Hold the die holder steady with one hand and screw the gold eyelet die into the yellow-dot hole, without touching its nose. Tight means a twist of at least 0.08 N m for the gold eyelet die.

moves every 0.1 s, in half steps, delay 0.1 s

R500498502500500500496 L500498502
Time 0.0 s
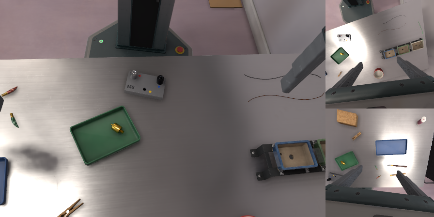C563 R431617304500600500400500504128e384564374 L580594307500600500600500496128e633541374

R506500504498498500500 L496500506502496500500
R516502505494492500493 L487504511508490500495
R532506508488486499500 L471510523514480501500
R548510510482480499493 L452520532522472501496
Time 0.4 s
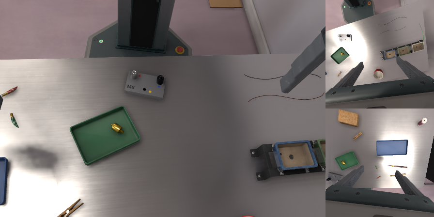C563 R432617304500600499400500502117e384564375 L580595308500600502600500498123e632541373

R561514513480476499500 L438528539526466503500
R569516515478474497493 L434534545528464505497
R571518516478474497500 L434536547528464505500e471510473
R571518516478474495492 L434538547528464507497e475512475
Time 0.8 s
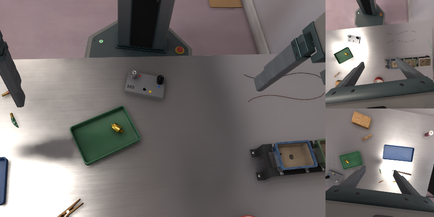C563 R443620306502599486401500487103e383565375 L569600315496598518598500520116e627542369

R573520516478474495500 L432540545528464509500
R571524516480474493493 L432542543525464511496
R571526514480474493500e500516494 L436546543525464513500
R571526514480474491493e500516494 L438548543525462515497
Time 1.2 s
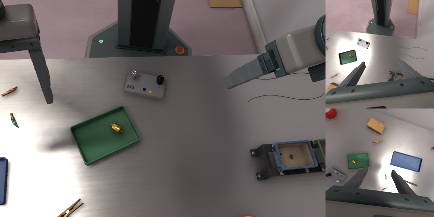C563 R456625308507596474404499472088e382567375 L557607323486594532591500541109e624544365

R571526516480474491500 L438548543523462515500
R571526517481474489493 L438550543523462517497
R569528515481474489500 L438550541521464519500e522540493
R567530513481474489492 L440554539521464521496e528544495
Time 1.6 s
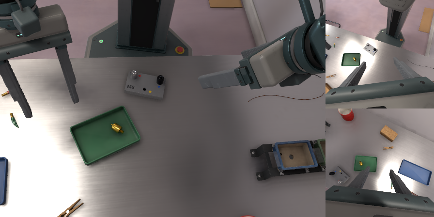C563 R468629310517592464410500457074e382570374 L546617330470587540579500561103e626550363

R567534513481474487500 L442554539519464521500
R567534513481474487493 L444556539519464521497
R565538515483474487500 L444558537517462523500
R563538515483474485493 L444560535517462525496
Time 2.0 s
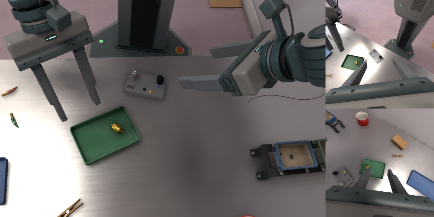C563 R480636312529586457418500443059e381576373 L536627337451577541564500577096e632557363

R561542513483474485500 L448564536515462525500e542564508
R557546513483474483493 L450566534513464527497e540568508
R552548511485472483500 L454566530511464527500
R544550510485474483493 L461566526511462527497
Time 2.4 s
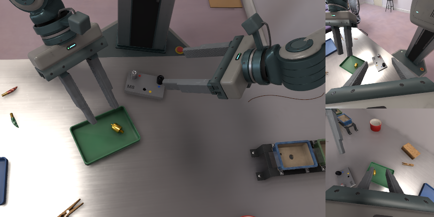C563 R490642314541579455426500432045e381586371 L527637342435567536548500588089e639568364

R534546508485474483500 L471560521509462526500
R522542507485474483496 L481552515507462528500
R512530505487476483500 L490538509505468526500
R504522504491482486500 L496526506503474520500
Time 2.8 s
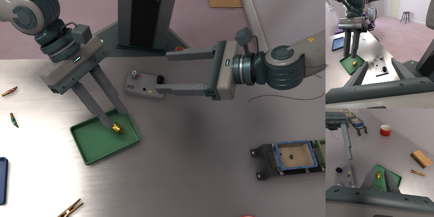C563 R496652315558569457440500420034e379596373 L521649346416551521524500597086e647582367

R502512502494488490500 L498514502501482514500
L500506500500490506497
L500500502500498502497
L500498502500500500500
